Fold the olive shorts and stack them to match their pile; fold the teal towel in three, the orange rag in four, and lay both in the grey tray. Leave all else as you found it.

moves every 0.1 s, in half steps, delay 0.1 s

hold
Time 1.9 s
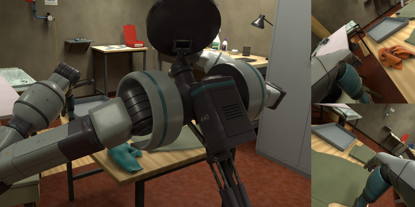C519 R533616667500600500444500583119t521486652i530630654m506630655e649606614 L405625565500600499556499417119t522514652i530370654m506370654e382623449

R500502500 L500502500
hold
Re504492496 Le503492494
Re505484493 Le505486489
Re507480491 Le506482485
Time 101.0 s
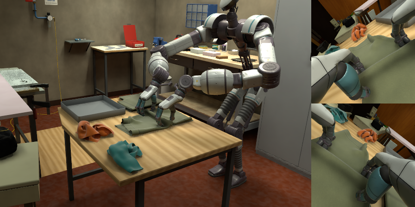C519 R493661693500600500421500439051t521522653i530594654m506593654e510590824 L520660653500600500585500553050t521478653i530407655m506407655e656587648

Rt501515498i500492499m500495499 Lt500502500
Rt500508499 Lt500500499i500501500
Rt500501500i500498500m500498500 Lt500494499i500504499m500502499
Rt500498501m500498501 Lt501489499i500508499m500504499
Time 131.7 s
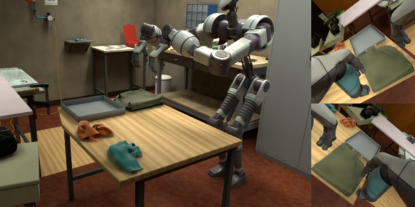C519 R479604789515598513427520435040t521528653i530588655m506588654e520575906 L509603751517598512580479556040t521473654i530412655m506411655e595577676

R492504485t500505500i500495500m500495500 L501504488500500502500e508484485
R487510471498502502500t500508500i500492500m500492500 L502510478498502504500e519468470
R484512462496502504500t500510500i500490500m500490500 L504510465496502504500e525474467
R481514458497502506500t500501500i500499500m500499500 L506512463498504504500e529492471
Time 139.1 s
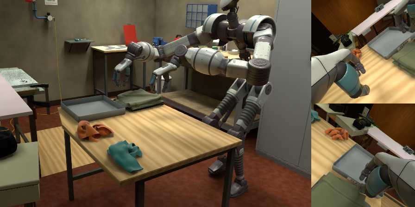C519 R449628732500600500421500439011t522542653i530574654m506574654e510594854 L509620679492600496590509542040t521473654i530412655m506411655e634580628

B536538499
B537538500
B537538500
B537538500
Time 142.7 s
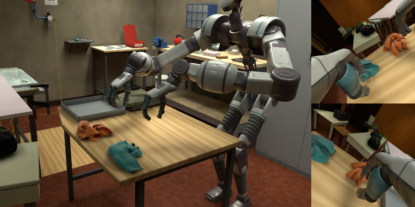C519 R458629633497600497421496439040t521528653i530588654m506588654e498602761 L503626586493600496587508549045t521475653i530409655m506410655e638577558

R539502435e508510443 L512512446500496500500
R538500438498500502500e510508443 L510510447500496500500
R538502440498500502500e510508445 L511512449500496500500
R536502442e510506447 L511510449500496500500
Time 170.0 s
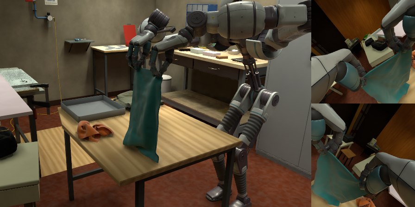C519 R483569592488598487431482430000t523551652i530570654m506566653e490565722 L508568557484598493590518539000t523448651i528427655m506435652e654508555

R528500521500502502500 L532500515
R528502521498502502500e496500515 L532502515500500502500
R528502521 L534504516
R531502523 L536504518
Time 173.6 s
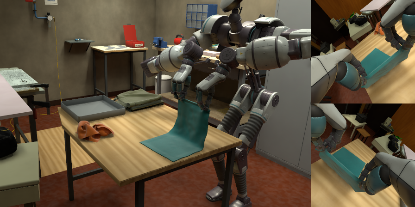C519 R540617631507600506429509430000t523551652i531570654m506566653e497598739 L565616594508600503591491541000t520447652i529430655m506437652e686531553

R507512507 L510514503m500507497
L504504500
Li498524490
Lt504473488
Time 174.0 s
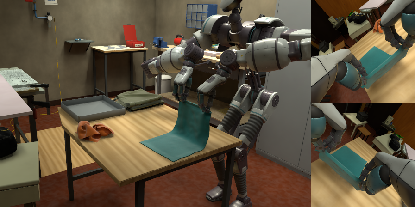C519 R541619632507599507429510430000t523551652i531570654m506566653e498600740 L567618595509599504590490541000t522447652i531430655m506438653e686532553

hold
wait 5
R500510500502498498500 L504510498502500498500
R502520496504498498500e504500504 L506520499502498498500
R501528494504498498500e504498502 L508526497502496496500i499525490e498520498
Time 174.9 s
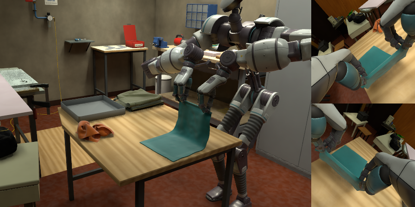C519 R541620632508599508430511430000t523551652i531570654m506566653e498600740 L567620595510599505590489541000t521447652i530430656m505438653e686532553

R501528490504496498500e506506501 L506528497502496496500
R503532492504496496500e508514501 L508534497503496494500t504472487
R503530490504496496500 L504532496501496494500m501507497
R501536492506496495500 L504536496503496494500
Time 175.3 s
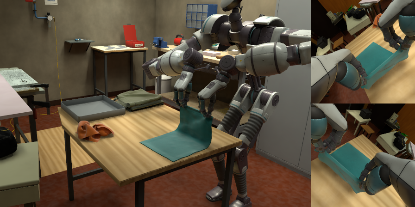C519 R542626630510599511431515429000t523551652i530570654m506566653e499601740 L569626595513599507589485544000t521448652i530431656m505438653e685535553

R499538490507494493500 L499536494505496491500
R495538488509496491500 L497538490505496489500t504471487i499525489
R488538485509498491500 L491538489505498489500
R482538482511498491500 L487540487507498487500t504471487
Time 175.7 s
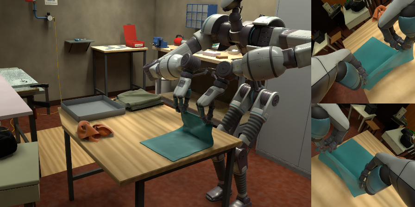C519 R542634629515597517434523428000t523551652i530570654m506566653e501604739 L569634594520598510586478546000t522447652i532431656m506439653e681536552

R478538480511496491500 L482540484509498487500
R476538478511498489500 L480538480507498487500i495523490
R476538478509498489500 L480538480507496487500e447496496
R478534478509498491500 L478534480507498487500
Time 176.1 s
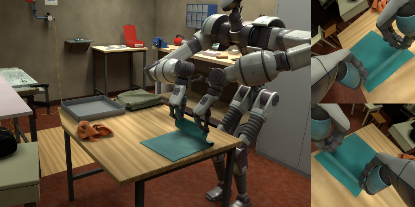C519 R538642625522594526438534429000t523551652i530570654m506566653e502605737 L565642591529594516583467545000t522446652i534432656m506441652e671537551

R478532480509498491500e502496482 L478532480507498487500
R476532480509500493500 L480530482505500489500
R476530480509500493500 L478528480505500489500
R478526480507500493500 L478526480505500491500
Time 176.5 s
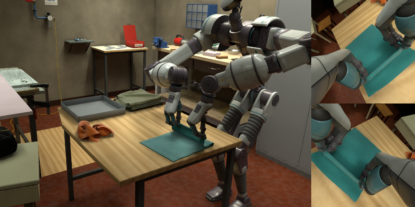C519 R533649621528590533441543432000t523551652i530570654m506566653e503605733 L561649587537591521579458544000t522446652i534432656m506441652e661537550

R478522480507500493500 L478524480505500491500
R478520482507500493500 L480522480503500492500
R480518484506500495500 L480518482503500492500
R482518486506500495500 L482518484503500494500
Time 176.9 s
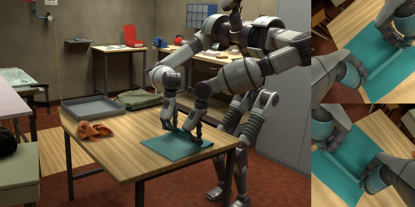C519 R529654617533586538444550434000t523551652i530570654m506566653e505605727 L557653583543587524576450543000t522446652i534432656m506441652e652539550

R485514488 L482514486504500496500
R491506493502500498500 L491508491
R496502498
hold
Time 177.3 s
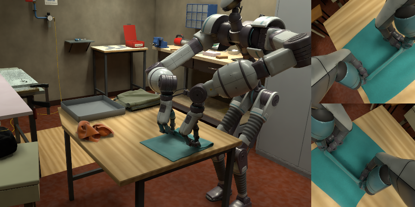C519 R526656615535585540445553436000t523551652i530570654m506566653e506605724 L554656581546585526574447542000t522446652i534432656m506441652e647540551

hold
hold
R500500500
hold
hold
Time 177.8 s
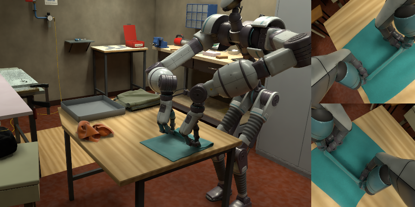C519 R526656615535585540445553435000t523551652i530570654m506566653e506605724 L554656581546585526574447542000t522446652i534432656m506441652e647540551

L500500500
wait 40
R496500498500500502500 L500500498498500500500
R494500497498498502500 L498500496498498502500
R494500497496498502500 L497500494498498504500e502494500
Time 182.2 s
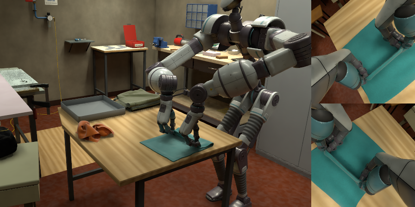C519 R526656615534585540445553435000t523551652i530570654m506566653e506605724 L554656581546585526574448542000t522446652i534432656m506441652e647540551

R494500497496498504500 L499500494498498504500
Rt501519492i499486495m500496498 L500498496t502481492i495517492m500500499
R496498500t499505498i499495499m500501500 Lt500494498i496509496m500496501
Rt498492501i499504501m500508501 L500496498498500500500t500507501i497499499m500489503
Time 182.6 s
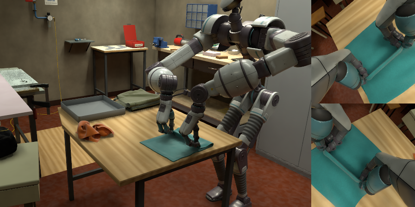C519 R525656614532587539444550434000t523551652i530570654m506566653e505605724 L553656580543586526575450544000t522446652i534432656m506441652e648539551

R496498500t498494501i499501500m500505501 L500496496t500506502i497502499m500493503
Rt498490501i500504500m500508501 Lt501510502i497500499m500492502
R500496500t500496500i500502500m500502500 L498498498i498501499m500498500
R500498500t500495500i500505500m500504500 Lt501508500i499496499m500495500
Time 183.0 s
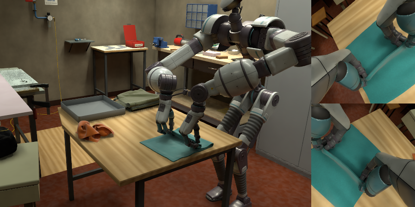C519 R524656614532587539444550434008t521544653i530572654m506573654e505604725 L553655580543587525575450544001t521453654i530431655m506432655e648539551

R498498500t500499500i500502500m500501500 L498496500t500500499i500499500m500499500
R498498500t500496500i500505500m500505500 L500496500t500501499i501496500m500497500
R498496498t500498500i500502500m500502500 L500496498
R494494497496500502500t500495500i500505500m500505500 L495496492498500504500t500504500i501494500m500495500
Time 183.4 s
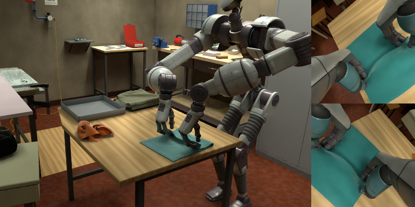C519 R524655614532587539444550434017t521540653i530577654m506577654e505604725 L553655580543587525575450544008t521457653i529429654m506428654e648539551

R489492493492500505500t500493500i500507500m500507500 L489492487497500506500t500507500i500492500m500492500
R483490490491502507500t500490500i500509500m500510500 L486488483495502509500t500510500i500490500m500490500
R481488488491502507500t500492500i500508500m500508500e491488507 L484488480493502511500t500511500i500490500m500489500
R478488486489502509500 L484488480493502513500t500509500i500491500m500491500
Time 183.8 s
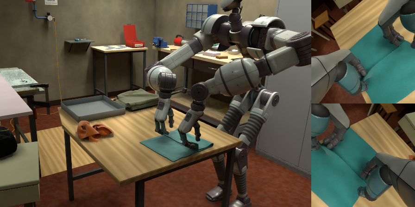C519 R521654612529589535443545432033t521532653i530585654m506585654e504604726 L551653577540589523577454545024t521464653i530420654m506420654e649539551

R476486484487502511500 L480486478492502515500t500506500
R474486485487502511500 L478486478492500515500
R472482481487502511500 L475484477492498515500
R470482479485502512500 L473482475490498515500e512492499
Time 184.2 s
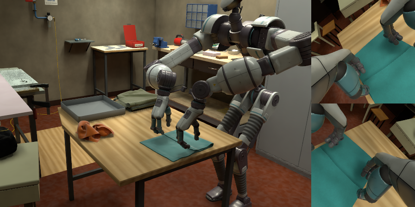C519 R516651609523594527439535429042t521527653i530589654m506589654e503602727 L546650572531594517581465546041t521473653i530411654m506411654e652539550

R470482479485502512500 L473482475490498517500e508492499
R470484479485502512500e495492507 L473482475490498517500
R469484477485502514500 L473484475492498515500
R469486477485502514500 L471486477492498515500
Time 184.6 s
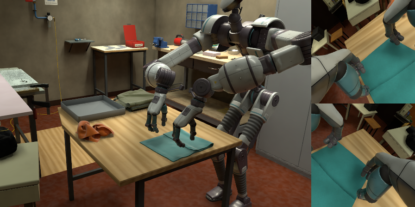C519 R509648604515597517435523427042t521527653i530590654m506589654e501601728 L540647567519597511584478550042t521473653i530411654m506411654e654537550

R472498481487502511500 L476496478492498515500
R472498481489502509500 L474496479492498515500
R474502483489502509500 L476502482491500513500
R478510484491500509500 L478510484493500511500
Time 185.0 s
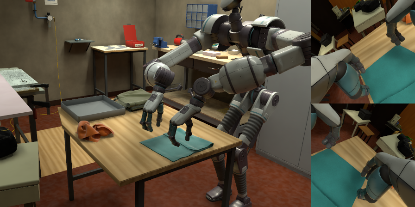C519 R503645599507599508433510427042t521527653i530590654m506590654e501600729 L534645561509599505585490552042t521473653i530411654m506411654e654539550

R480514486491500507500 L480512484495500511500
R483514488493500507500 L482514486495500509500
R485516490495500507500 L487516489495500507500
R491510493 L491510495
